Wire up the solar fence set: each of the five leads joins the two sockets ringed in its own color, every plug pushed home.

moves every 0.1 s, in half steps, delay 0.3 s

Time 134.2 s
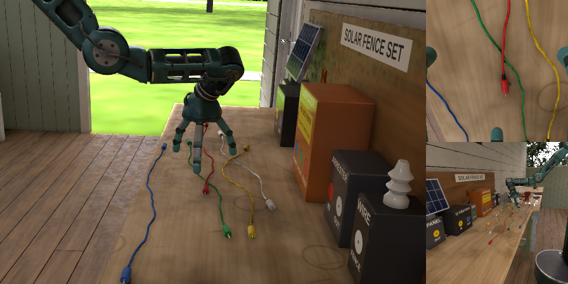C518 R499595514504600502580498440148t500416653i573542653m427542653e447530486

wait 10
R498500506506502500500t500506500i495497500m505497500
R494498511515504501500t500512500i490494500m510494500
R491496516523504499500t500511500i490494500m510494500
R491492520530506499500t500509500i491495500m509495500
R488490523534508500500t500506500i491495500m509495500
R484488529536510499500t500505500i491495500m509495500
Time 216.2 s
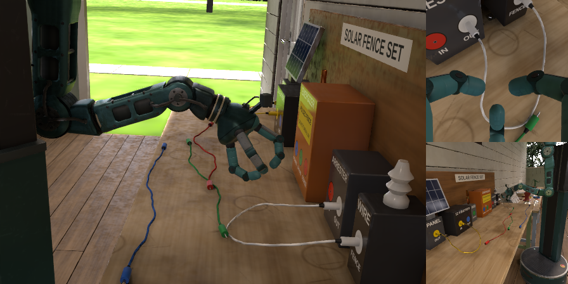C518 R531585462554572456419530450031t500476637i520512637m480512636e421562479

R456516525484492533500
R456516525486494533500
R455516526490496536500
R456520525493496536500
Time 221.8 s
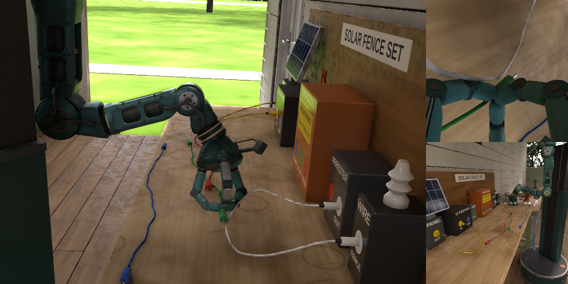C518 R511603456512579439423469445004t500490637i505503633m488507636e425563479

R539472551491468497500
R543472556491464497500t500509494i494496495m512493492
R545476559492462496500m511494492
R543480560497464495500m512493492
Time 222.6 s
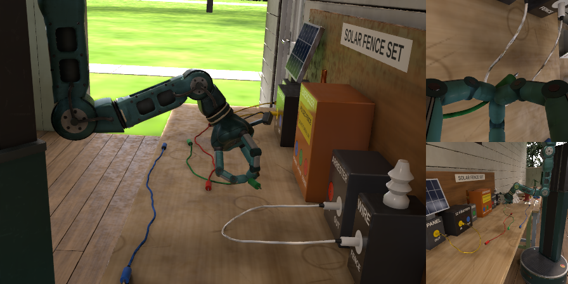C518 R527593476541570442450465421002t500490637i505503634m489506636e431563479

R533494560503462501500
R530494559503462501500t500514490i488493489m516491486
R524496561503462501500t500513490i488493490m515491487
R521498563502462503500
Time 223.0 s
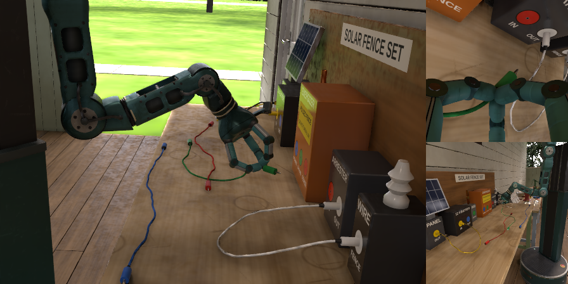C518 R535591489557570456473465410001t500490637i505503634m490506636e436563480

R514502563502462503500
R506504566501462504500
R493508568501462504500
R487510567499464506500
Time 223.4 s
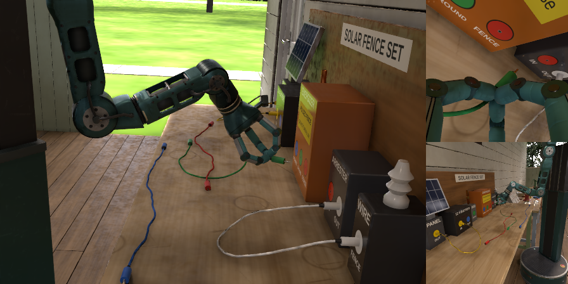C518 R540590502565571474499466406001t500490637i505503634m490506637e441562482

R492516556500468507500
R504520545500474507500
R520520525499484506500
R527518511
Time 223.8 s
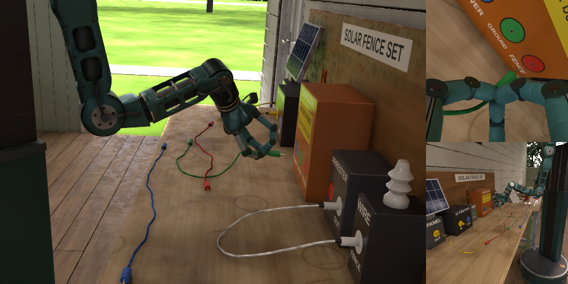C518 R539592517568573491525466409001t500490637i505503634m490506637e444562484

R520510501
hold
R500498500
hold
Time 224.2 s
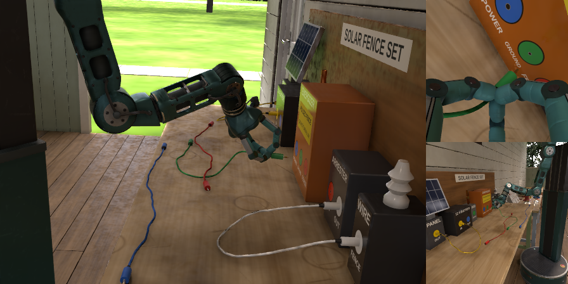C518 R543597522566575497535467412001t500490637i505503634m490506637e450561486

hold
hold
hold
hold
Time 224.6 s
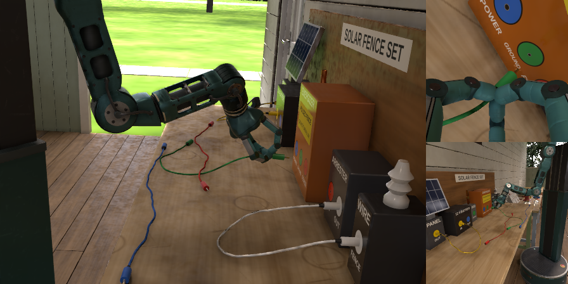C518 R543596522566575498535467412001t500490637i505503634m490506637e451560486

R509500499501498502500
R519500499
R526500499501498502500
R524500500499498503500
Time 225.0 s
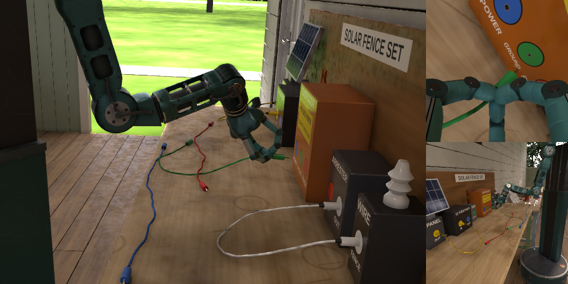C518 R543597522566575498535467412001t500490637i505503634m490506637e451560486

R522500500499498503500
R517500500
R514500500
R512500499
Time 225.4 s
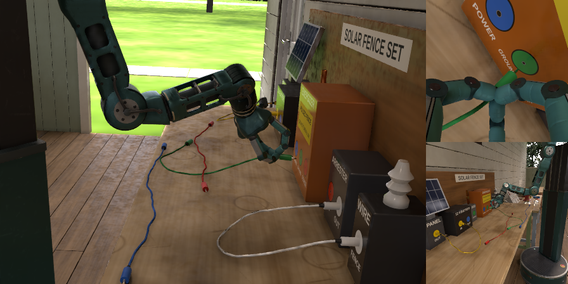C518 R548597522564577499537468413001t500490637i505503634m490506637e455559487

R514498500
R519498499t500515489i486492488m517490485
R521498498t500517487i485491486m519489482
Rt500518486i483490484m520488480
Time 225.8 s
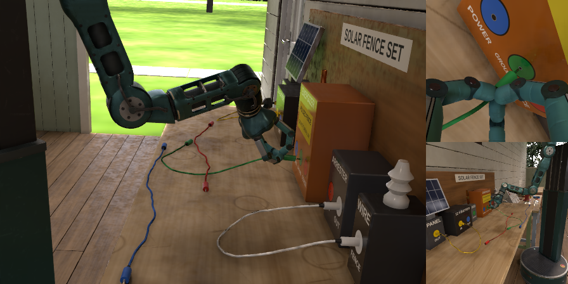C518 R551597522564577499538468413001t500490637i505503634m490506637e458558488

hold
hold
Ri484491485
hold
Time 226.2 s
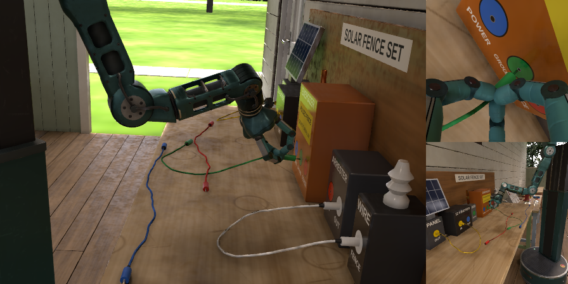C518 R551597522563577499538468413001t500490637i504502633m490506637e460558488

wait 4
R507500500
R497500499
R488500501
R478500500
R474498501t500515489i487493489m517490485
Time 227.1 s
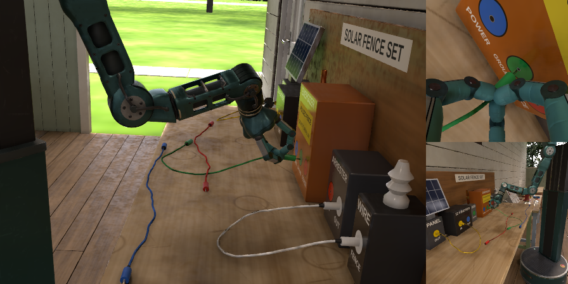C518 R551597522564577499537468413001t500490637i504502633m490506637e459558488

R471500500t500514490i489493491m515491487
R478500500m515491486
R486500500
R493500500i488493490
